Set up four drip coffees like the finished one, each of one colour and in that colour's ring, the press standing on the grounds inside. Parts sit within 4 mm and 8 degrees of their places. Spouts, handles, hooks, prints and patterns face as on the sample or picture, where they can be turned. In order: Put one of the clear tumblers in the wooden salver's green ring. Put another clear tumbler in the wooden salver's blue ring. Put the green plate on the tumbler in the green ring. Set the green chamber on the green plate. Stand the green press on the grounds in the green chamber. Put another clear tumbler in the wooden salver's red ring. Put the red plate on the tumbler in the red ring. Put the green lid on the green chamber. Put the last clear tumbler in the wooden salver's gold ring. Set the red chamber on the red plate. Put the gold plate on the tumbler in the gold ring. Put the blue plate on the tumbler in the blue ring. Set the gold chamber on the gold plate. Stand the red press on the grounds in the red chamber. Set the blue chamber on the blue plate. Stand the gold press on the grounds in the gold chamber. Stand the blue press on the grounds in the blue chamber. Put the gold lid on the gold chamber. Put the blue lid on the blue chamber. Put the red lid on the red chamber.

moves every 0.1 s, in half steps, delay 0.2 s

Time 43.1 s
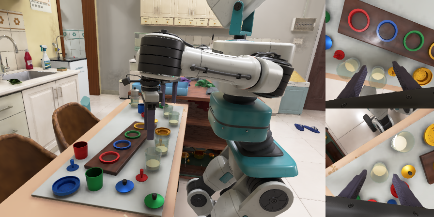C519 R512588527500600500425500434074e565518580 L491588428500600500480500598074e500508354

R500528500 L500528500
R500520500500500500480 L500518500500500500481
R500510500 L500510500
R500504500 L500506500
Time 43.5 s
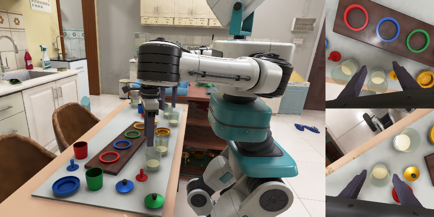C519 R512594527501600500425501434074e565519580 L491594428500600500480500598074e499511354

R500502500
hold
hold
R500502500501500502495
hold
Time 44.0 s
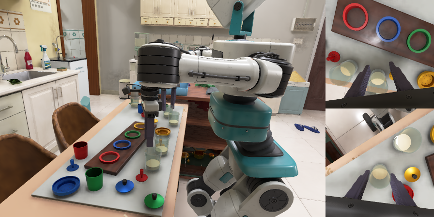C519 R512594527500600500425501434058e565519580 L491594428500600500480500598055e499512354

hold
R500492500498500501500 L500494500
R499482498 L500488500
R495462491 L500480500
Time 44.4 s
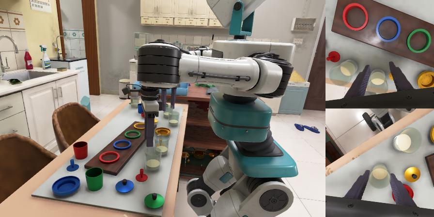C519 R512594527500600500425500434058e565519580 L491594428500600500480500598055e499512354

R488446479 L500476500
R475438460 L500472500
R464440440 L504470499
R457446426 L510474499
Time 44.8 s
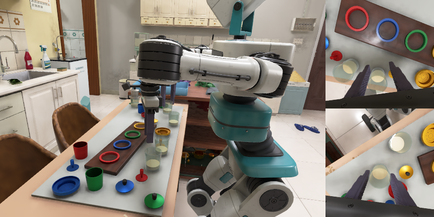C519 R509583522500600500425499434058e560516578 L491589428500600500480500598055e500509354

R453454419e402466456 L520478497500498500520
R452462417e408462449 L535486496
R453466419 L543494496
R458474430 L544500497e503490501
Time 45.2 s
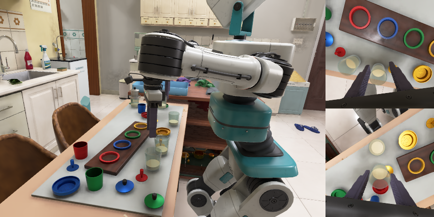C519 R500573505500600500425500434058e539509569 L495584427500600500479500598055e500507353

R468482444 L535506498
R479492463 L523508498
R486498477 L512510498
hold
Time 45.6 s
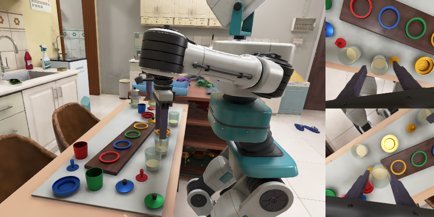C519 R492569493500600500425500434058e527506560 L503585427500600500480500598075e501506352

hold
R500500500
hold
L500502500
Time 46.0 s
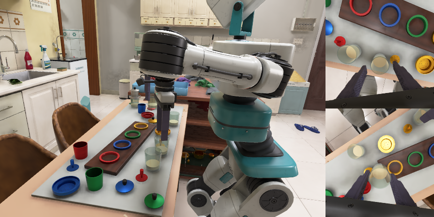C519 R492569491500600500425499434058e526506559 L503586427500600500480500598075e501506352

L502512499
L503524501
L501530502
L500530500
L500526500
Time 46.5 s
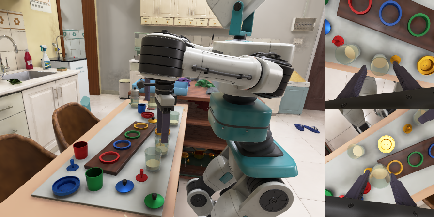C519 R492569491500600500425500434058e526506559 L504590427500600500479500598075e500508353

L500518500500502500480
L498510501
L500504500500500500500
hold
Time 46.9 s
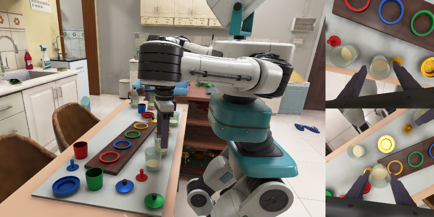C519 R492569491500600500425500434058e526506559 L503594427500600500480500598066e500511353

hold
hold
L500502500500500500494
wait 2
R495502491 L500492500
R489506481 L499480498
R479514465 L499460496
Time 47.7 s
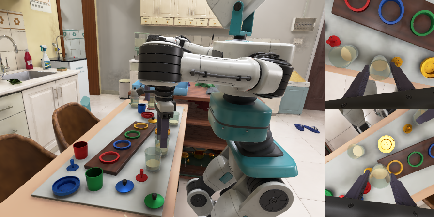C519 R491569491500600500425500434058e525506558 L503594427500600500480500598058e500511353

R469520447 L500442494
R458526430 L500426481
R452532417 L497420467e527456467
R450534412 L497432450
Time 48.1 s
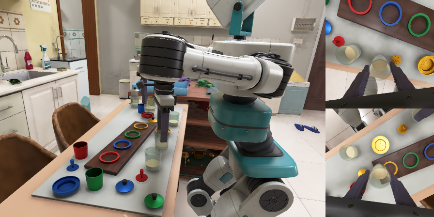C519 R486573482500600500425500434058e516507548 L503584426500600500480500598058e502505350

R451534413 L497448437
R457532424 L496464434
R466528440 L495476443
R478522461 L499492460
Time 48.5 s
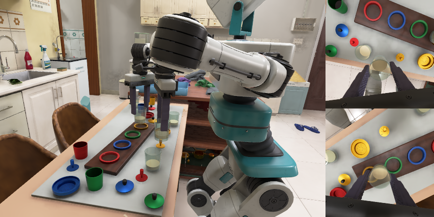C519 R475581464500600500425500434058e506511530 L503571414500600501480499598058e511500337

R486516479 L498500477
R493508492 L499502490
hold
hold
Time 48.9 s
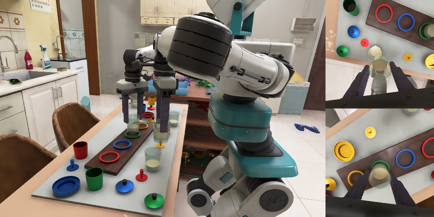C519 R471585456500600500425500434058e504513524 L502569406500600500480500598058e515502332

hold
R501506502
R501514502
R501520502
R500518500
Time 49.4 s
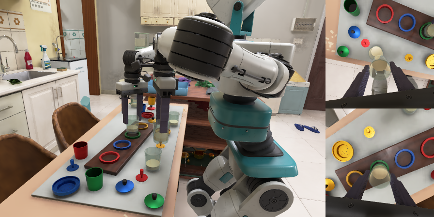C519 R471586456500600500425500434058e504514524 L502569406500600500480500598058e515502332

R500514500
R500512500500500500512
hold
hold
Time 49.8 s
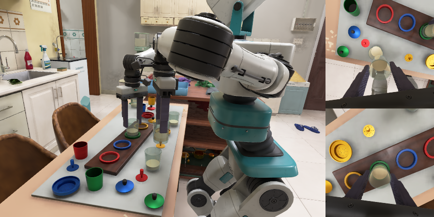C519 R471590456500600500425500434058e503515524 L502569406500600500480500598058e515502332

hold
hold
hold
R500490500
R500478500
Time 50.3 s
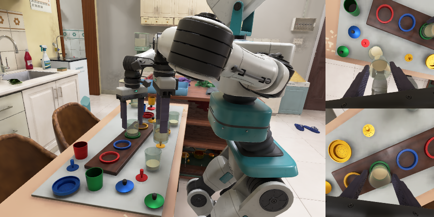C519 R471590456500600500425500434070e503516524 L502569406500600500480500598058e515502332

R500466500e503474501 L496500501
R501460504502498499500 L489502506
R507462519 L479504514
R511470538499496498521 L471504521
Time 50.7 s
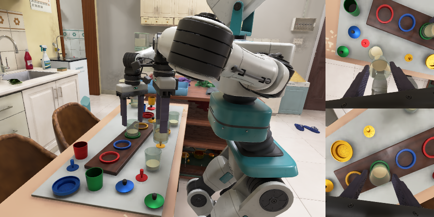C519 R471585456499600500425499434070e504511524 L501569406500600500480500598058e514502333

R519482566499494498500 L461506528
R525492584500492500500 L451508534e472494542
R530502598500492500500 L442512539
R530508604500490500500 L437512543
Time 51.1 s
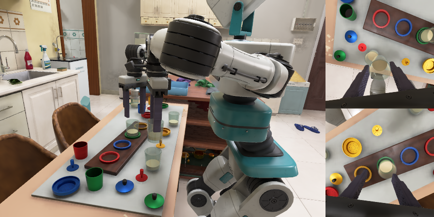C519 R474580467500600500428500431070e509509537 L494571411500600500480500598058e509502339

R531514606499488498500 L436514546
R533514605501488497500 L436514546
R533514605502488499500 L436516546
R532516603502488499500 L439520543
